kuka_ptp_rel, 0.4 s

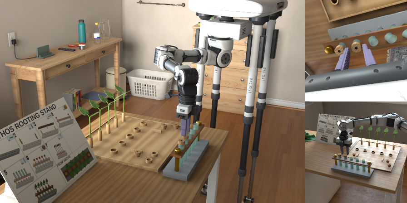R joints 29 97 -91 79 97 -90 -49, 829 113 158, 1 0 -100, -99 -17 -1, 33. Torso joints 649. Base. Camera 2021 689 775, -80 -49 -35, -53 85 2

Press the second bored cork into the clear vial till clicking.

GRIP(12.3)
